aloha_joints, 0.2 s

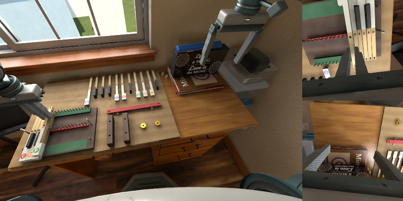R joints 109 55 -88 112 -73 102 -121, 527 -309 281, 0 0 -100, 0 100 0, 128. L joints 105 78 -109 126 -91 84 -126, 445 426 100, 0 0 -100, -10 99 0, 12. Torso joints 649. Base. Camera 129 -6 576, 61 -5 -79, -8 -100 0
[1.829, 1.355, -1.909, 2.196, -1.582, 1.464, -2.205, 0.09, 1.900, 0.963, -1.537, 1.954, -1.279, 1.779, -2.117, 1.00, 0.649, 0.000, 0.000, 0.000]

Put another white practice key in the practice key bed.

[1.823, 1.354, -1.911, 2.192, -1.587, 1.458, -2.206, 0.06, 1.900, 0.963, -1.537, 1.954, -1.279, 1.779, -2.117, 1.00, 0.649, 0.000, 0.000, 0.000]
